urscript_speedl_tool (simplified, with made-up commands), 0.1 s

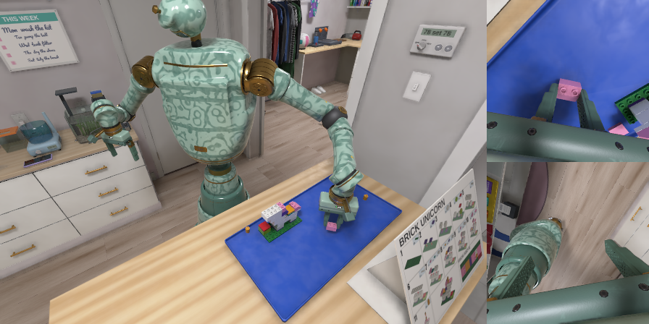R -538 538 796, 1 100 3, -95 0 32, 110. L 287 638 489, 1 100 -2, -96 1 29, 30. Base. Camera 686, -2 60 80, 100 3 0

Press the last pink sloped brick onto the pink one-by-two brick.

right: speedl(in_tool([0.000, 0.000, 0.000, 0.00, 0.00, 0.00]), a=5)
right: rq_move(0)
left: speedl(in_tool([0.044, 0.147, -0.175, -0.09, -0.05, 0.68]), a=5)
left: rq_move(255)
set_base([0.000, 0.000, 0.00])
